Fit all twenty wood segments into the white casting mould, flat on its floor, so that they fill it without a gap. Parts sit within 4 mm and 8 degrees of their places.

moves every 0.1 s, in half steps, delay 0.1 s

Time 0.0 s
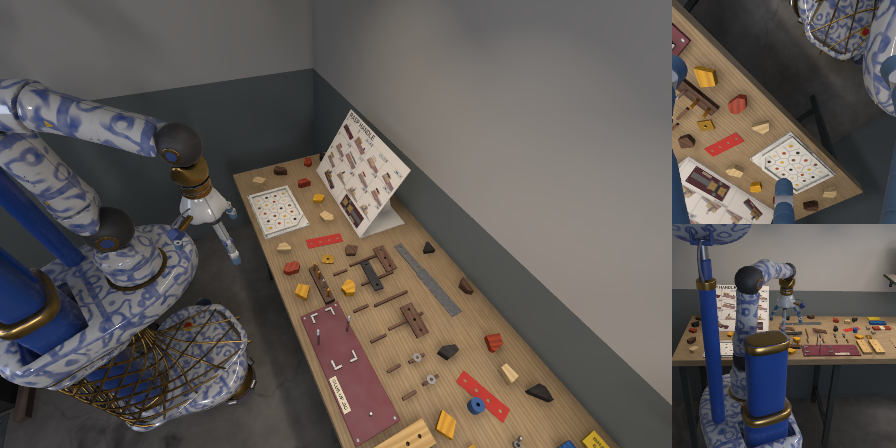C547 R436638365499600500429500571142t500418647i571541647m429541647e356563370

hold
R500496500
R500484500e500484500
R500468500e500466500
R500454500e500456500
R500446500e498456499
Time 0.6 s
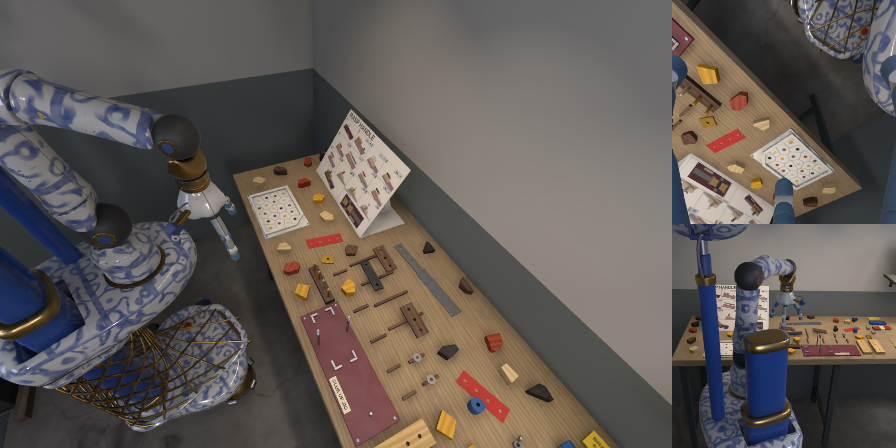C547 R436633365499600500429500570142t500418647i571541647m429541647e356560370

R500448500e498458499
R500456500e500458500
R500460500e500458500
R500460500e500458500
R501460498e500458500
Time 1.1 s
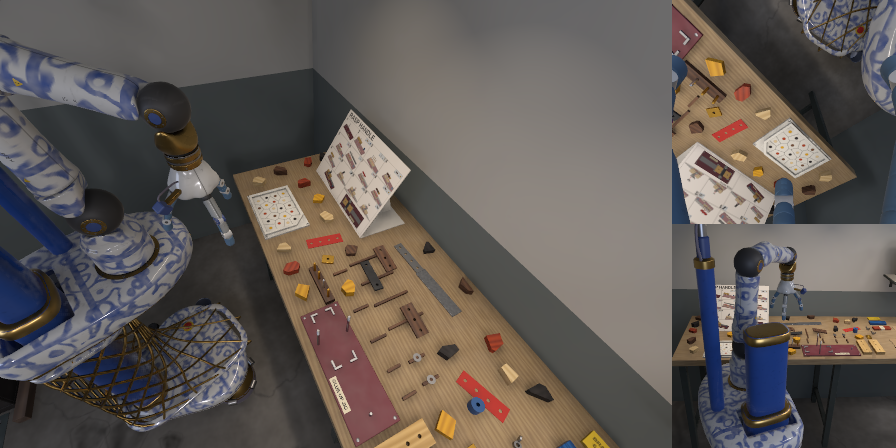C547 R435619365499600500429500570142t500418647i571541647m429541647e355546370

R500460500e500458500
R500466500e502458501
R500480500e502468501
hold
hold
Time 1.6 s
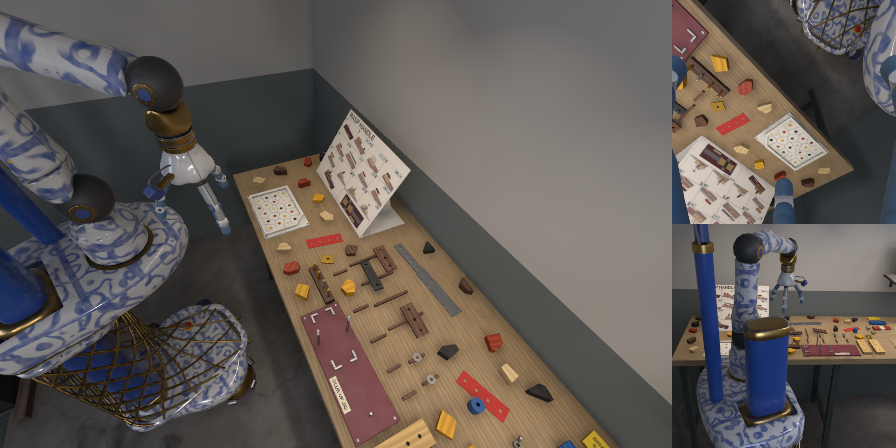C547 R436613365499600500429500570142t500418647i571541647m429541647e356538370

hold
hold
hold
R499498515500496500500t500505500i495497500m505497500
R499498533500492500500t500511500i491495500m509495500
R495500562500484500500t500511500i490494500m510494500
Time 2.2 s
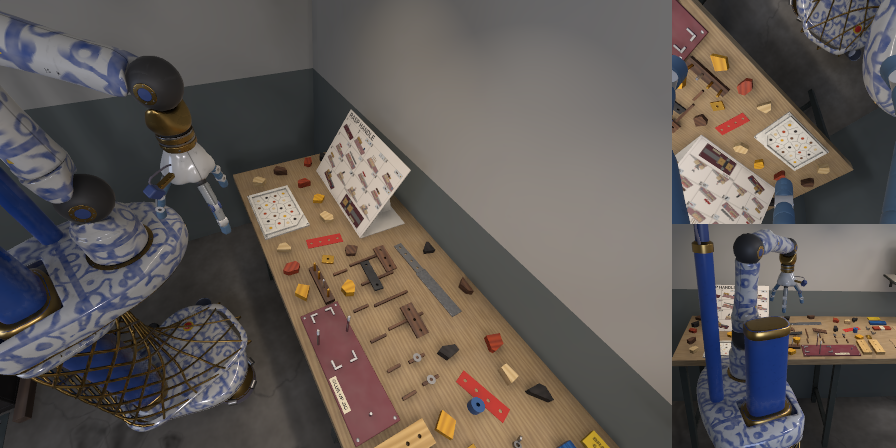C547 R435613366499600500428500570142t500419647i569540647m431540647e355538370

R492500586500476500500t500509499i491495499m509495499
R490498605501472498500t500507500i491495500m509495500
R487498614503472499500t500505500i490495500m510495500
R484500617502470501500t500506500i490494500m510494500
R480500616502468501500t500507500i490494500m510494500
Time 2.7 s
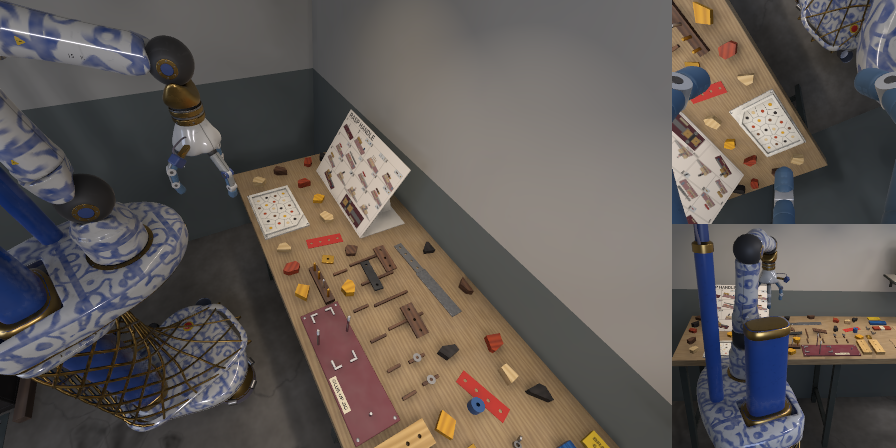C547 R433612389500600499415501553111t500434647i554531647m446531647e355538370

R473500616502468501500t500508500i490494500m510494500
R468500614502470501500t500508500i490494500m510494500
R463506614502470501500t500508500i490494500m510494500
R460516613504468501500t500508500i490494500m510494500
R453540608504468501500t500509500i489494500m511494500
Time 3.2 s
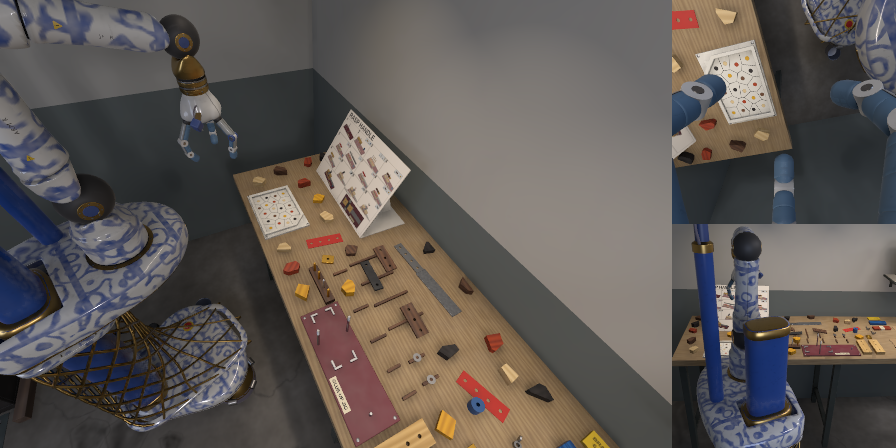C547 R424614423500600499403500524077t500447647i537522647m463522647e361537375

R449562607502470501500t500510500i495497500m505497500
R443578605502470501500t500512500i495497500m505497500
R440584604502470501500t500512500
R435584598503470499500t500502500i495497499m505497499
R431586597503468499500t500509497i486492495m514492495
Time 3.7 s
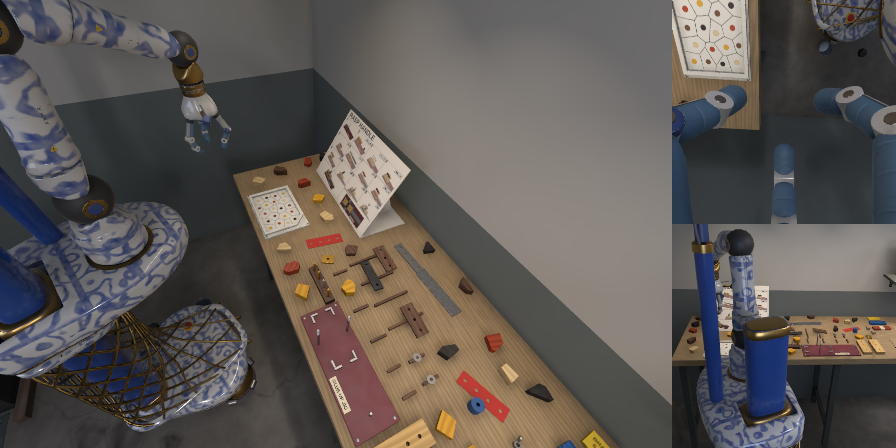C547 R411630448500600499400500498053t500463647i529517647m471517647e368537386

R430586596504468501500t500504500i500500499m500500499
R428586595504470501500t500507499i495497499m505497499
R427588591502470501500t500500501i507504502m493504502
R432586584502472501500
R446586568502478501500
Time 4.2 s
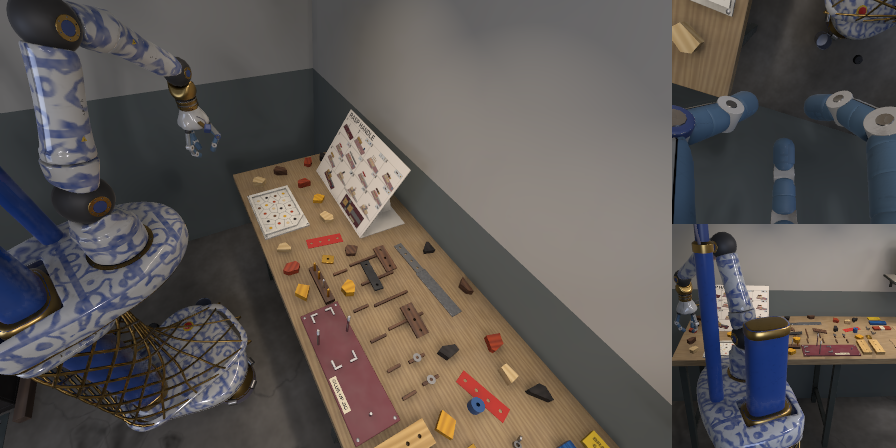C547 R390655475500600498406500467042t500469646i524514646m476514646e377546414

R462582546504484499500
R480564525
R495542509502498501500
R501520503
R502506501
